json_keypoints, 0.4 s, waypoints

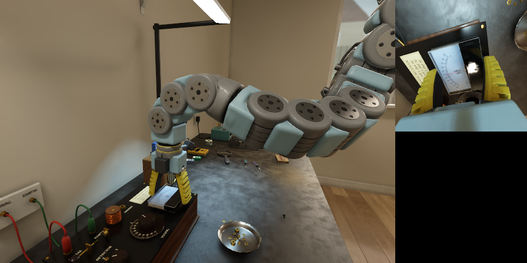R 513 316 100, 0 0 -100, -94 -35 -1, 75. Base. Camera 127 642 415, 64 -73 -24, -75 -66 1
{"arm": {"points": [512.4, 315.2, 219.7, 557.5, 332.4, 99.9, 468.4, 298.8, 99.4]}, "base": [0.0, 0.0, 0.000]}

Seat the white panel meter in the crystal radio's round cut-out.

{"arm": {"points": [513.1, 315.6, 210.9, 553.0, 330.3, 90.9, 472.9, 301.0, 90.9]}, "base": [-0.1, 0.2, 0.000]}
